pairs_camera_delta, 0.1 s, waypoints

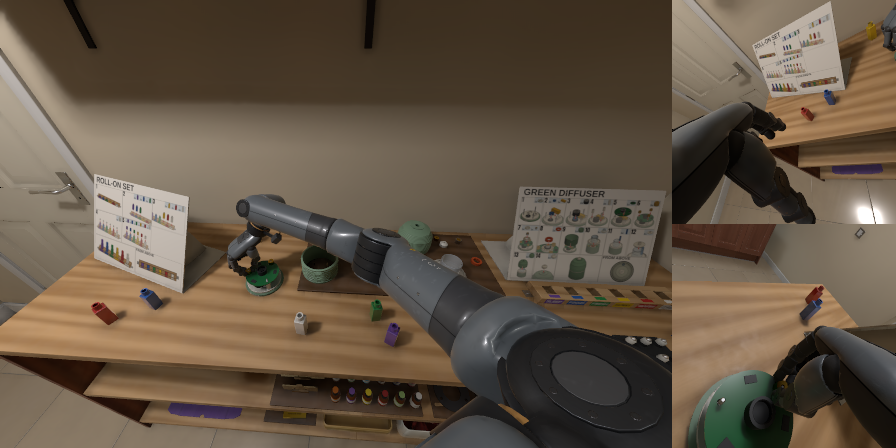R -271 141 712, 1 79 62, -93 23 -28, 8, tips 16 34 124, 25 59 124, 6 60 124, -13 40 60. L -548 206 255, -1 79 61, 43 56 -71, 96, tips 17 13 122, 29 -106 123, 6 -107 125, -18 -107 121. Base. Head -25 38. Camera 611, 0 -79 -62

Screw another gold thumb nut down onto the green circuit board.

R: position x=+0 y=+5 z=+4 rotation rx=+0.0 ry=+9.8 rz=+7.7 grip=-8 thumb thumb_x=+3 thumb_y=+21 thumb_z=-8 index index_x=-1 index_y=-9 index_z=-3 middle middle_x=+0 middle_y=-8 middle_z=-3 ring ring_x=+0 ring_y=+1 ring_z=-2 | L: position x=+0 y=+0 z=+1 rotation rx=+0.4 ry=+0.2 rz=-0.3 | base forward=+0 left=+0 turn_left=+0.0 | head pan=+0.1 tilt=+0.0
